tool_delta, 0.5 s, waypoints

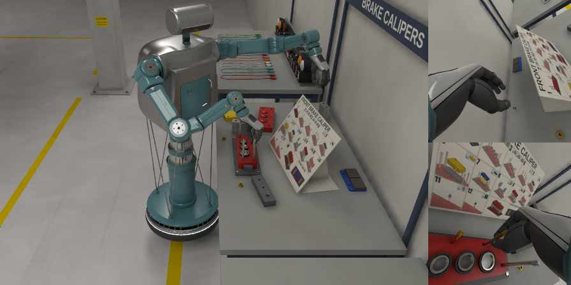R 198 959 1557, 0 100 0, 87 0 -50, 0, tips 15 36 124, 16 54 125, 7 45 62. L 510 755 1757, 0 100 0, -57 0 82, 26, tips 16 -26 124, 24 -67 125, 6 -67 125. Base. Camera 1074, 1 53 85, 100 -1 0

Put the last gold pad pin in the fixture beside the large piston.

R499501508501505499500t501507498i501492497m500500500 L500500500500500500499t500500500i500500500m500500500 B500500500
